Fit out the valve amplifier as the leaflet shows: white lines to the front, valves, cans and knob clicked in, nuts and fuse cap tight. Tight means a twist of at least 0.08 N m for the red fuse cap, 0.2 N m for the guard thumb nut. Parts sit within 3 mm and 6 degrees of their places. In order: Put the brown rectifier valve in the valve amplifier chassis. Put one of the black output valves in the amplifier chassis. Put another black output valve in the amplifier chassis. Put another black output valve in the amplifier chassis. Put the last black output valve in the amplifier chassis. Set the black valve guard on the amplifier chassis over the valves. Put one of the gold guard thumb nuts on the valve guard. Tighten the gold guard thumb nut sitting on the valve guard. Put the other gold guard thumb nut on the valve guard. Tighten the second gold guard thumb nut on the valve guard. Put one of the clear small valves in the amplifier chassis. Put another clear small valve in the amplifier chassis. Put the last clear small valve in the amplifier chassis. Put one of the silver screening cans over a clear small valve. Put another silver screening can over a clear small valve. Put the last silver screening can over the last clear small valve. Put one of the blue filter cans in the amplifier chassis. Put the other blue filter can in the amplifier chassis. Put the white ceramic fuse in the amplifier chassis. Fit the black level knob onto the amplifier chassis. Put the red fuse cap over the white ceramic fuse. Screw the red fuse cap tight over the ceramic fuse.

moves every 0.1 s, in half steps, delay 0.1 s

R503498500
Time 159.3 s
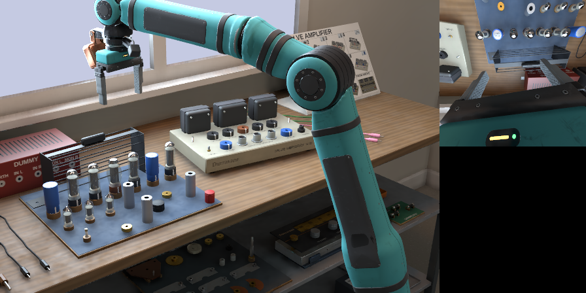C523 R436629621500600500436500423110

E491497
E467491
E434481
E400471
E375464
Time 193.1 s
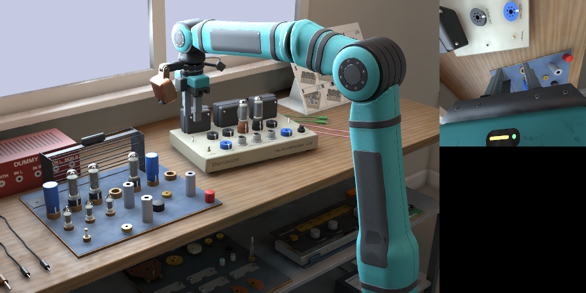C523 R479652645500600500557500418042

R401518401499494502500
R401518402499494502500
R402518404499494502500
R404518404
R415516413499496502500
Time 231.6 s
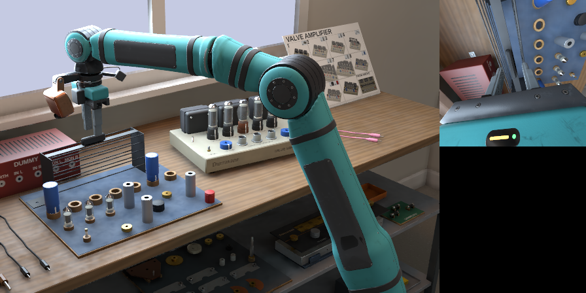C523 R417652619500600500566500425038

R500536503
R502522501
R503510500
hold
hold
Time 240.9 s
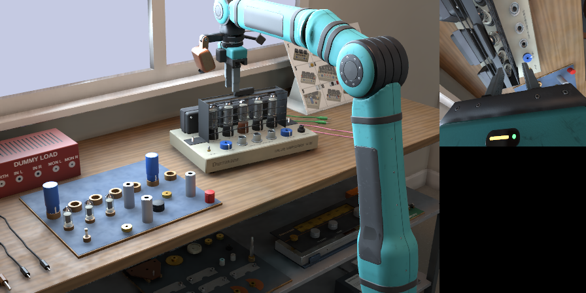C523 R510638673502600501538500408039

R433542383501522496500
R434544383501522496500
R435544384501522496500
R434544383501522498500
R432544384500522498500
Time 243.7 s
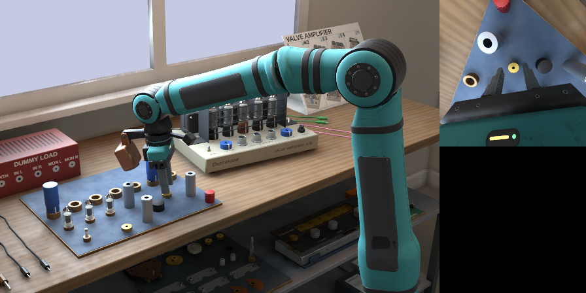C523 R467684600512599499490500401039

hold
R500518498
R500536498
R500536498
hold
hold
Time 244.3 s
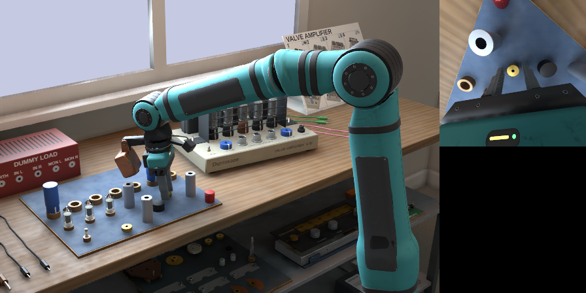C523 R467689600512599499490500401039

hold
R502498500500500500461
hold
hold
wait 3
R502474504
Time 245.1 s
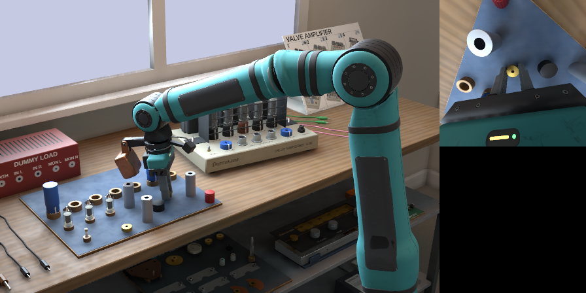C523 R467689600512599499490500401024

R503454512500496500500
R510440539500486502500
R517442571500476500500
R524452602500466500500
R526460619500460500500
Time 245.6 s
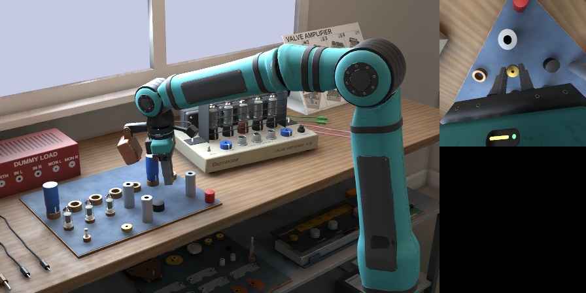C523 R468680608512599500499500400024

R530466628500456500500
R530468631500454500500
R532468632502454498500
R529468631502454498500
R529468631502454501500
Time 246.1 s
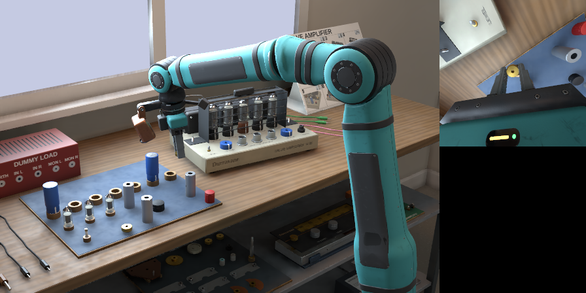C523 R474673635511599503531499405024

R529470632502454501500
R528474628502454501500
R526482618503458499500
R522498591501468498500
R513516561501478498500
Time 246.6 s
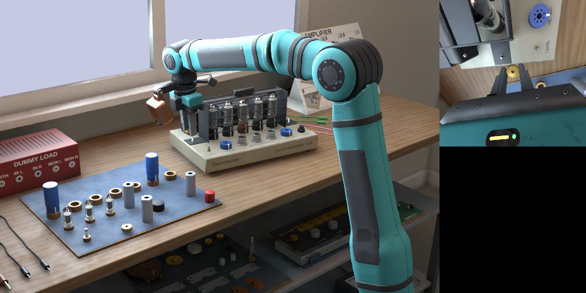C523 R479668662509599507560500420024

R508518532
hold
hold
hold
hold
hold
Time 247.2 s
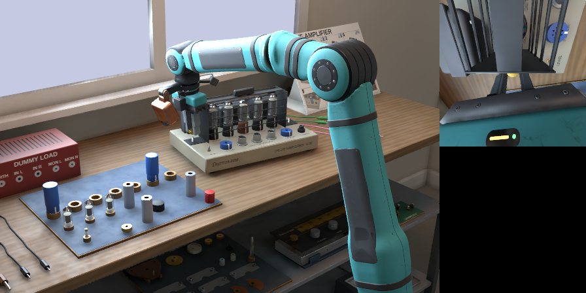C523 R481671668509599508565500424024

hold
R498496496
hold
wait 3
R501508498
R501520498
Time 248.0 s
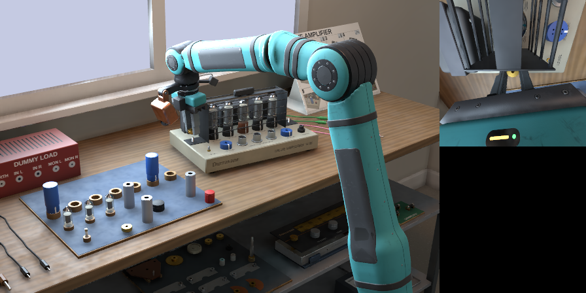C523 R480671668509599508565500424024

R501528498
R501528498502502501500
R503520497502516501500
R503510497500532500500
R500502497500542500500
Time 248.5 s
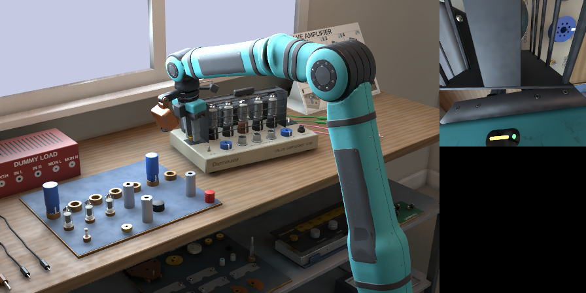C523 R481676668510599508562500421025

R500502497500546500500
R501502498500546500500
R501502498500544500500
R501502498500532500500
hold
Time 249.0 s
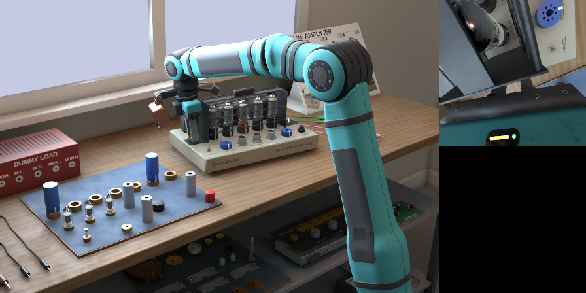C523 R481676667512599504533500406024

hold
hold
hold
R501502498500500500510
R501502498500500500504
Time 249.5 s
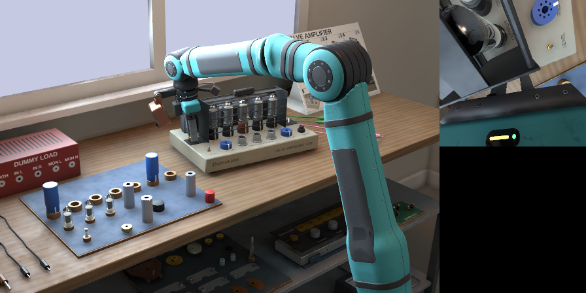C523 R481676667512599504529500404024

hold
hold
R501496498501494498500
R501498498502482494500
R501498498505472491500
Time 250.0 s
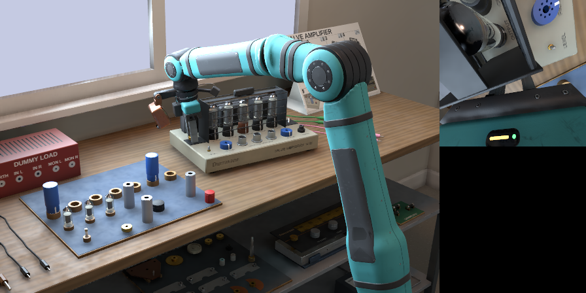C523 R481676667512599504531500405028

R501498498505466491500
R509498506503472493500
R520498520502482495500
R508498515
R472498494
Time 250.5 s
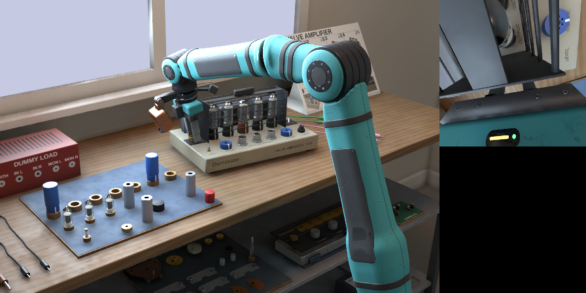C523 R482677669516598509548500412029

R454498472
R466498463
R505498480
R547496506
R558496528
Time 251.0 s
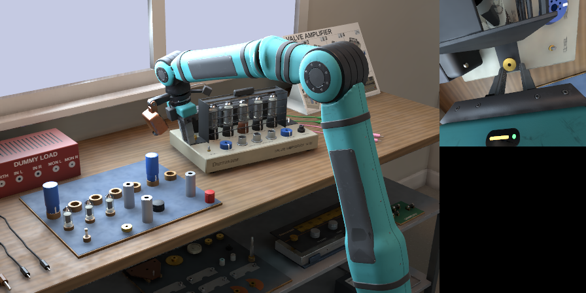C523 R478677665517598510549500413031

R540496534
R497494517
R453496490
R444498469
R462498461
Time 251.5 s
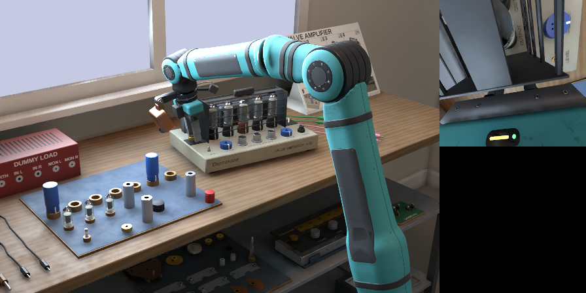C523 R481677668517598509549500413030

R505498480
R548496504
R558496528
R540496534
R499496518
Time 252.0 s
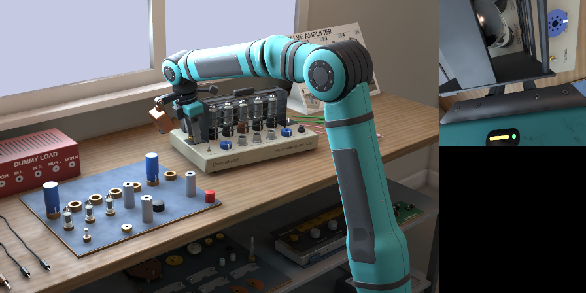C523 R483677668516598510549501413029

R453496490
R444500469
R461500462
R504498480
R550496505
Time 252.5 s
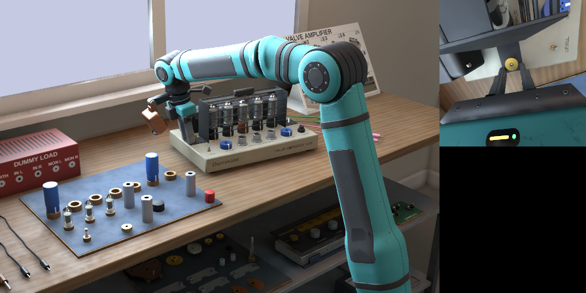C523 R477677665517598509548500413028

R559496526
R540496534
R497496517
R453496490
R444498469
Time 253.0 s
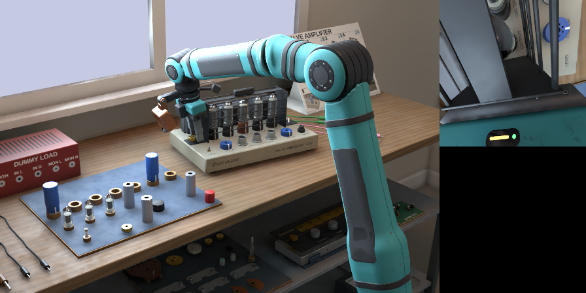C523 R483677670517598509549500413031

R461498463
R504498480
R550498505
R559498526
R540496534
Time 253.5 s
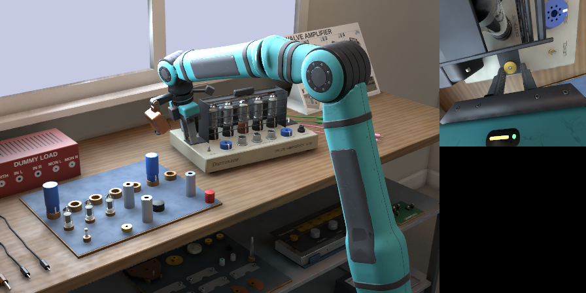C523 R481677667517598510549501413031

R497496517
R455496491
R444500469
R462500461
R504500480
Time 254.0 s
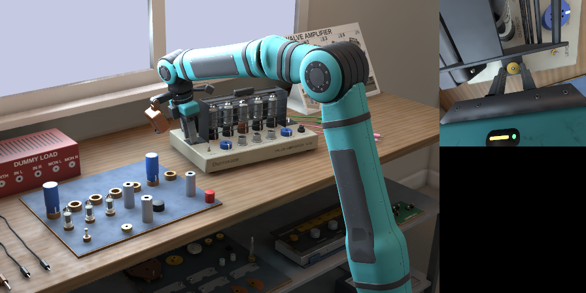C523 R478677667517598509549500413029

R550496505
R558496528
R540496534
R499496518
R455496491
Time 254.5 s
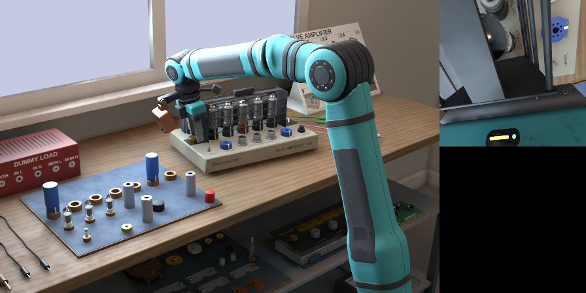C523 R484677669516598510549500413028

R444498469
R461498463
R504498480
R550498505
R559496526
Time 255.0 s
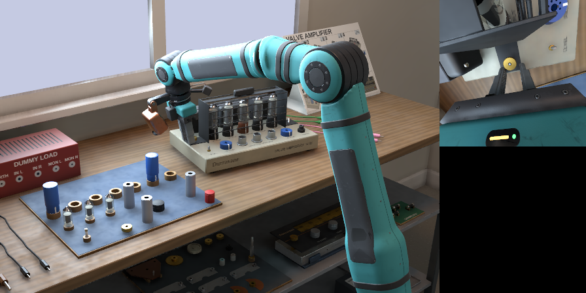C523 R478677665517598509548500413028

R540496534
R497496517
R453498490
R444500469
R462500461
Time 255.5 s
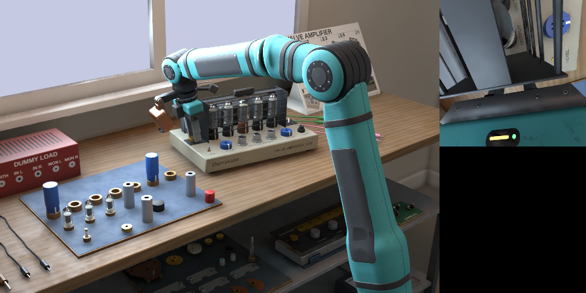C523 R482676669517598509549500413031

R504498480
R547496506
R560496529
R543498533
R504496518
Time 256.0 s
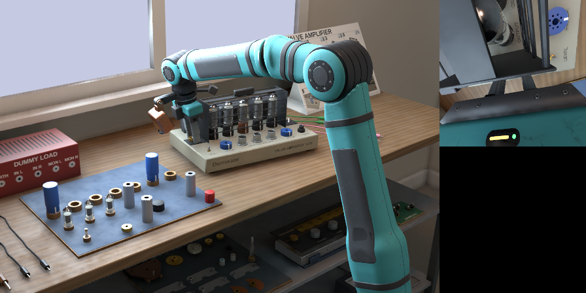C523 R481677667516598510549501413030

R457498492
R443498470
R458498461
R498498476
R546498503
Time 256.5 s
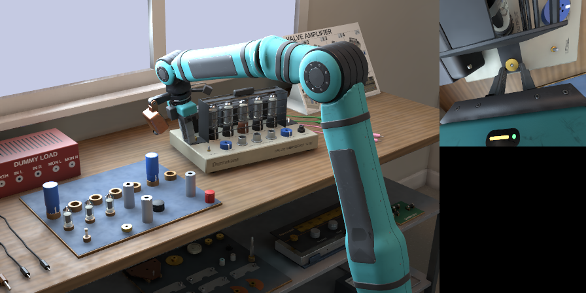C523 R477677666517598509549500413028

R559496526
R545498534
R521496528498496499500
R499498511500484500500
R488498498500472500500
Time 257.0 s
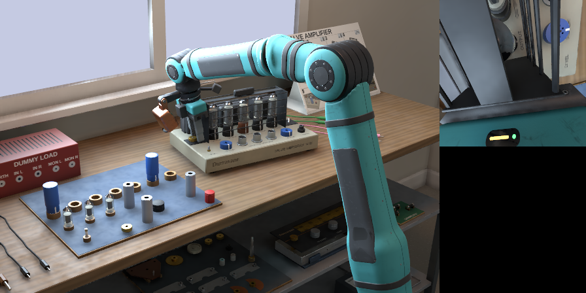C523 R484677670516598509550500414028

R487498487500466500500
R487498484500464500500
R486498482500464500500
R489496485500470500500
hold
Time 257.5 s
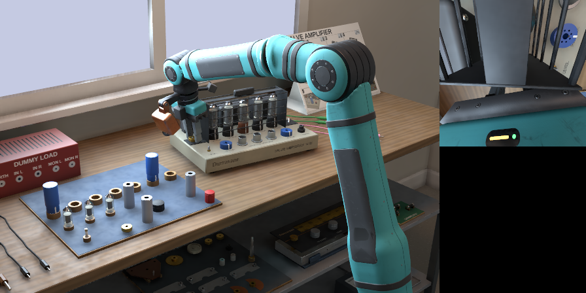C523 R481677668513598513570500428028

R499498496500492500500
hold
hold
hold
R501496499500500500471
hold
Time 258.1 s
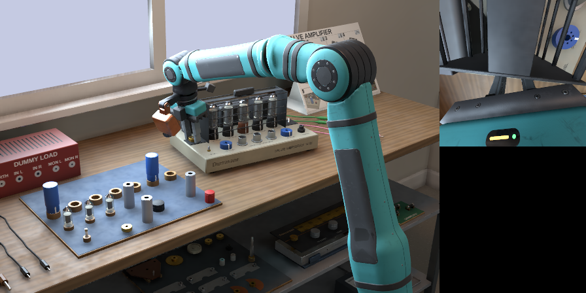C523 R481677667513598514574500433028

hold
hold
R501498499500508500500
R501498499500522500500
R503498497500536500500
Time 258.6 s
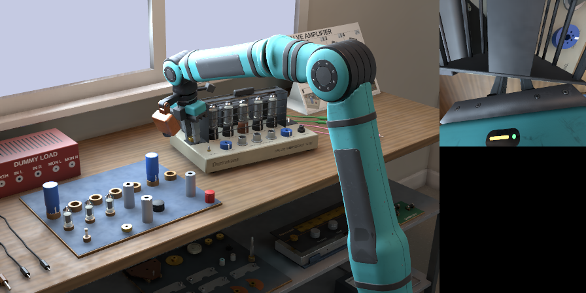C523 R481677668513598514573500432024

R503498497500542500500
R503498497500546500500
R502498497500546500500
R502498497500548500500
R502498497500548500500
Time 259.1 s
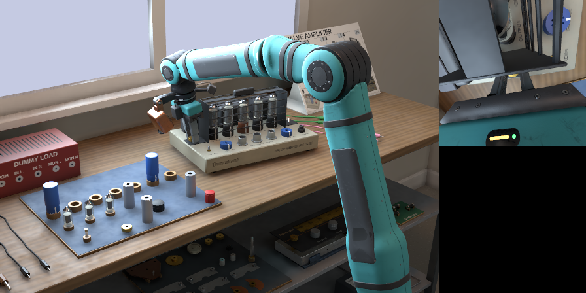C523 R481677668516598509549500413025

R502498496500546500500
R502498496501544498500
R501498496501536498500
hold
hold
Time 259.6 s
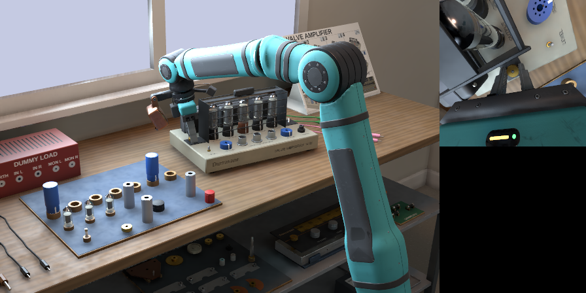C523 R481677667519598504521500402025

hold
hold
R500498498500502500515
hold
hold
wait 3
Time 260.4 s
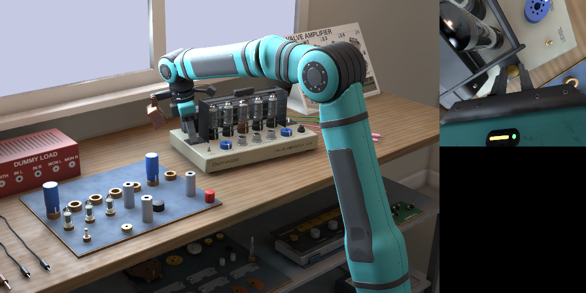C523 R481677667519598504518500402032

hold
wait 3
R502494498500500502500
R500474498499500506500
R499448496498502512500
R493424484499508518500
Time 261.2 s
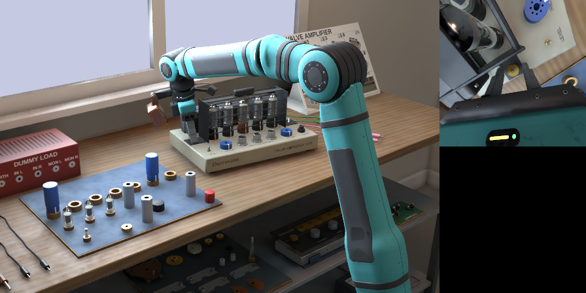C523 R481675667517598503518500402039

R489414470498516522500
R482424450499528518500
R477442432498538512500
R476464419500544504500
R475478415500546500500
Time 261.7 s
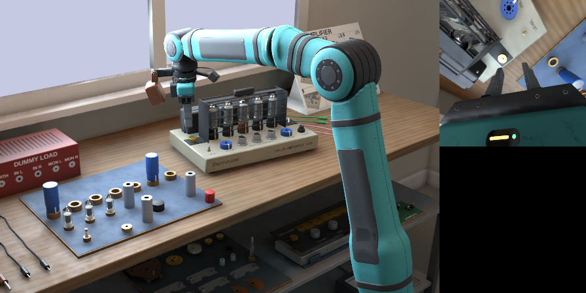C523 R477660659506600500500500400039

R476488415500548500500
R475496414500548500500
R475502413498548498500
R476504413498548499500
R474506414497548499500
